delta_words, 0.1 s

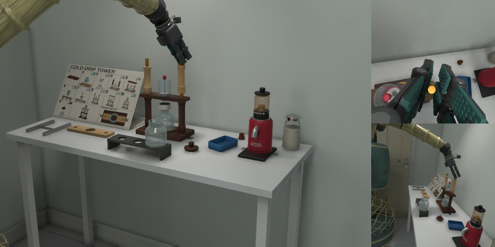R -9 303 1849, 46 83 32, 58 0 -82, 12. Camera 631, 0 30 96, 100 0 0

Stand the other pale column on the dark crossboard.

R left 1 down 13 tipaway 0 close 12
